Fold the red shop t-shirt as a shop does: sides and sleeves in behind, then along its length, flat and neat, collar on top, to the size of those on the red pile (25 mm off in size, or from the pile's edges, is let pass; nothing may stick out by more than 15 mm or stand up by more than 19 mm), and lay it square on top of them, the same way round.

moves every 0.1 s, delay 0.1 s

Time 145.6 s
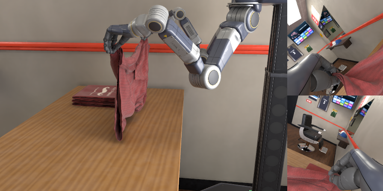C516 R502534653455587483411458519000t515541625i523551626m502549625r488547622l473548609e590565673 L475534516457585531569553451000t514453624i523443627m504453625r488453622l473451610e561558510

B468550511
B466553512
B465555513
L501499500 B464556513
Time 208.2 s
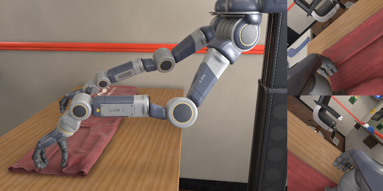C516 R410617583471596503405471512052t515513625i521581625m504581625r487581621l473583609e525553586 L426620466500600500599500488045t515483624i521424625m504423625r487423621l473421609e529573460

hold
hold
hold
hold
R504498500
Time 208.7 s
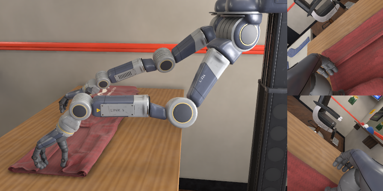C516 R410617583470595504405470512052t515513625i521581625m504581625r487581621l473583609e525554586 L426620466500600500599500488045t515483624i521424625m504423625r487423621l473421609e530573460

R505498500 L501499501
R504499501
hold
hold
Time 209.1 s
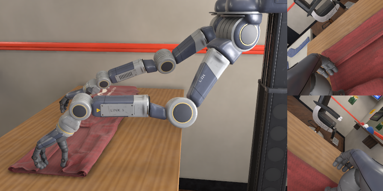C516 R411617583470595504405470512052t515513625i521581625m504581625r487581621l473583609e526555587 L426620466500600500599500488045t515483624i521424625m504423625r487423621l473421609e530573460

L501499500
R502495500t500506500i500495500m500495500r500495500l500494500 L496498501t500496500i500502500m500501500r500506500l500506500
R502490500 L487497502t501485498i500508499m500504499
R504484500500500499500i500495500m500495500r500495500l500495500 L484492502499502500500t500495500i500503500m500501500
R507477500500500497500t500503499i500498500m500499500r500497500 L489486502499504500500t501484497i500509499m500505499r500503500l500503500
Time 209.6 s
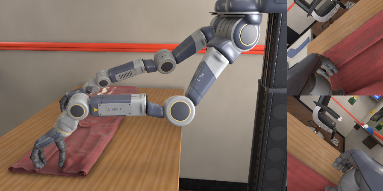C516 R411614583471595504405470512043t515518625i521576625m504576625r487576621l473577609e527557588 L422619466500600500599500487033t515475624i521428625m504426625r487428621l472427609e525569461

R512471499500500496500t501514497i500493499m500496499 L495478501500505500500t500506501i500497500m500501500r500497500l500497500
R519467498499499496500t500505499i500497500m500499500 L499471501500506500500i500497500
R524468497499498496500t501513498i500493499m500495499 L500467501500507501500m500499501e492489492
R526470497500497496500t499493502i500502501m500500501e510510513 L502469501500508500500
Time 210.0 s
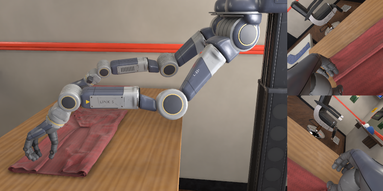C516 R417602582476597503404476512031t516527623i521571625m504574625r487574621l473576609e533563593 L419609467500600499598500479035t515477624i521427625m504427625r487426621l472425609e522565458

R528472498500497495500 L504470500500508500500
R531473498500496495500t499491501 L506470500500508500500
R534472497500496495500m500501500 L508470499500508500500
R538473497500496495500 L511471499501508500500
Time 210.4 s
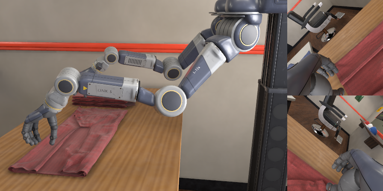C516 R431588580483598502402482506037t515521624i521573626m504573626r487574621l473576609e538567598 L421595467500600499594500466038t515479624i521427625m504427625r487426621l472424609e520563455

R541474497500496495500 L513472499500508500500
R542476498500496495500 L515473499500508500500
R544480497500496494500 L516475499500508500500
R545483498500496494500 L518477498500508499500
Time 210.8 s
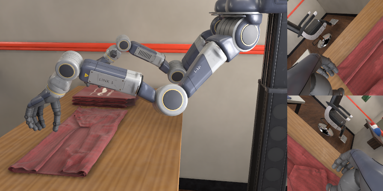C516 R450578579489599501401489500038t515520624i521573626m504574625r487574621l473576609e543572600 L427583466499600499589500454038t515479624i521427625m504427625r487426621l472424609e521562452

R545485498499496495500 L520479498500508499500
R544488498499496495500e512507506 L521481498500507500500
R543492498500497496500e511506505 L521484498500506500500
R540494498500497496500 L521487498500506499500
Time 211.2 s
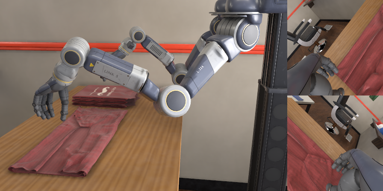C516 R467572578495600500400495495038t515520624i521573626m504574625r487574621l473576609e549576602 L435576465499600499584500446038t515479624i521427625m504427625r487426621l472424609e523562450

R536497498500497496500 L519489499501505499500
R530498498500498497500 L516491499500504500500
R521499499500499498500 L512494499500503500500
R510500500
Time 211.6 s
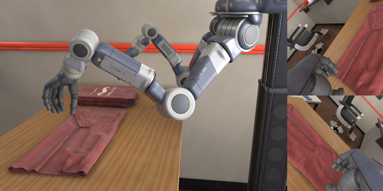C516 R482571577499600500400499492038t515520624i521573626m504574625r487574621l473576609e554579602 L443571464500600500580500440038t515479624i521427625m504427625r487426621l472424609e525563448

hold
R501500501500500499500
hold
hold
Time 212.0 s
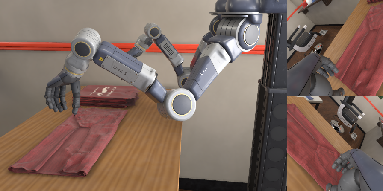C516 R483571577500600500400500492038t515520624i521573626m504574625r487574621l473576609e554579602 L443572464500600500580500440038t515479624i521427625m504427625r487426621l472424609e525563448

L502499500
hold
R499500500 L502499500
L502499501
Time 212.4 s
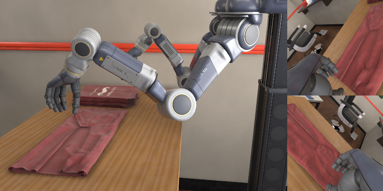C516 R482571577500600500400500492038t515520624i521573626m504574625r487574621l473576609e554579602 L443571464500600500580500440038t515479624i521427625m504427625r487426621l472424609e525563448

hold
hold
hold
B506502501
B517505502
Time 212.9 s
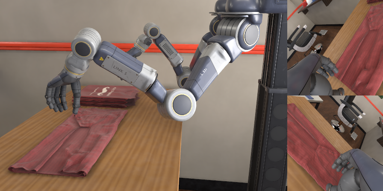C516 R482571577500600500400500492038t515520624i521573626m504574625r487574621l473576609e553579602 L443571464500600500580500440038t515479624i521427625m504427625r487426621l472424609e524564448

B528509503
B537512503
B544514504
B548515505
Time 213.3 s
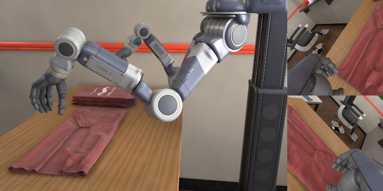C516 R465572573500600500400500491038t515520624i521573626m504574625r487574621l473576609e536579599 L427572460500600500580500440038t515479624i521427625m504427625r487426621l472424609e509563445

B548515505
B545514504
B539512504
B531510503
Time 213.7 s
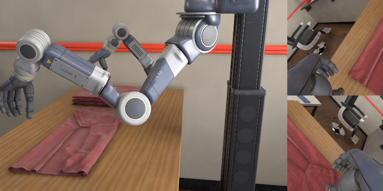C516 R441572567500600500401500489038t515520624i521573626m504574625r487574621l473576609e515579595 L405572453500600500581499442038t515479624i521427625m504427625r487426621l472424609e490564440

B521506502
B510503501
hold
hold
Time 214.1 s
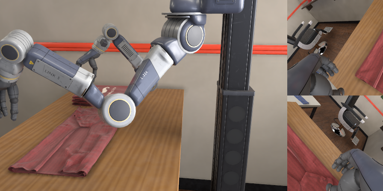C516 R437572566500600500401500489038t515520624i521573626m504574625r487574621l473576609e508579593 L401572452500600500581500442038t515479624i521427625m504427625r487426621l472424609e484564439

hold
hold
hold
hold
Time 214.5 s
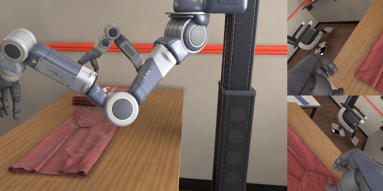C516 R438572567500600500401500489038t515520624i521573626m504574625r487574621l473576609e509579593 L402572452500600500581500442038t515479624i521427625m504427625r487426621l472424609e484563439

hold
hold
hold
R504501492500497500500 L500500502500502500500
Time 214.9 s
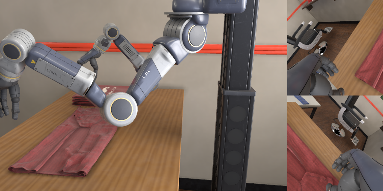C516 R438571566500600500401500488038t515520624i521573626m504574625r487574621l473576609e508579593 L402571452500600500581500442038t515479624i521427625m504427625r487426621l472424609e484564439

R506502483500495500500 L499502504500503500500
R509503476500493500500 L499503505500504500500
R510503472500492500500 L500503505500505500500
R511504469500491500500 L500503505500506500500
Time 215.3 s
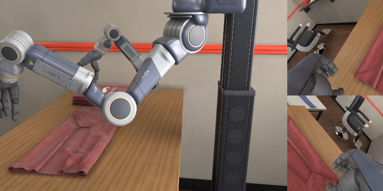C516 R441573557500600501402500479038t515520624i521573626m504574625r487574621l473576609e509579591 L401573454500600500578500437038t515479624i521427625m504427625r487426621l472424609e483563439

R512506466500490500500 L499505506500507500500
R512508463499488500500 L499507507500508501500
R511508460499488500500 L499508507500508501500
R511510458500487500500 L499509507500508500500
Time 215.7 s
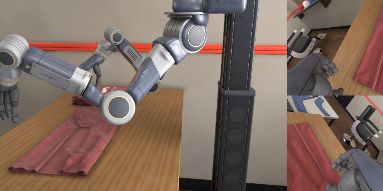C516 R446577538500600500408500461038t515520624i521573626m504574625r487574621l473576609e509580587 L400577457500600500569500427038t515479624i521427625m504427625r487426621l472424609e482563440

R511511457500486500500 L499510508500508500500
R510512456499486500500 L499512508500509500500
R509513455499486500500 L499513508500509500500
R508514455500486500500 L500513508500509500500
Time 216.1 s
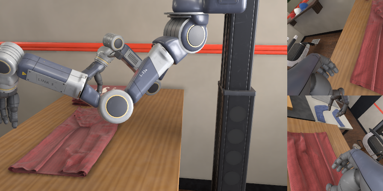C516 R449582520500600500417500444038t515520624i521573626m504574625r487574621l473576609e507580582 L399582460500600500560500420038t515479624i521427625m504427625r487426621l472424609e481562441

R506514455500486501500e490495491 L500514508500509500500
R504514456499486501500 L500514507500509501500
R503515457499486500500 L500514508500509501500
R502516458499488500500 L501515508500509500500
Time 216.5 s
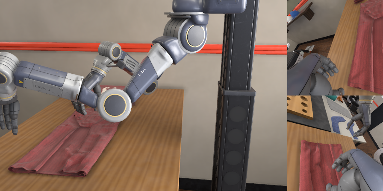C516 R451589498500600501433501426038t515520624i521573626m504574625r487574621l473576609e502577576 L399589463500600500546500411038t515479624i521427625m504427625r487426621l472424609e480562443

R501516459499490500500 L501516507500509500500
R500516461499491501500 L501517507500509500500
R499517464499492501500 L501517507500508500500
R499517466499493500500 L501517506500508500500
